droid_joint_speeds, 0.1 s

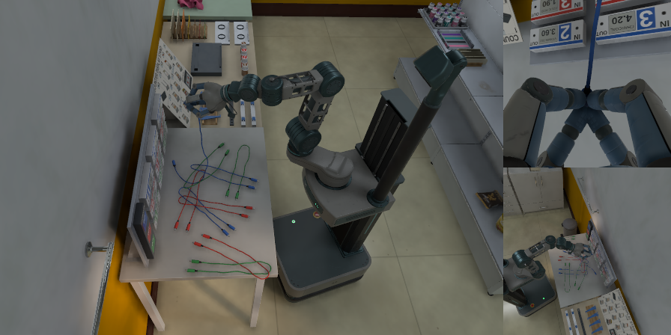R joints 47 -52 -18 114 37 25 -41, 588 -275 1228, 72 -49 -50, 69 39 61, 5, tips 0 -15 154, 13 0 154, 0 9 151, -8 0 151. Torso joints 578. Base. Camera 750 764 2189, -23 -57 -79, -94 33 4

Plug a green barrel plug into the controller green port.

[0.55, -0.33, -0.10, -0.67, -0.67, 0.37, -0.38, 1.00, 0.000, 0.000, 0.000, 0.000, 0.000, 0.000, 0.000, 0.000, 0.000, 0.000, 0.000, 0.000, -0.006, 0.000, 0.000, 0.00]
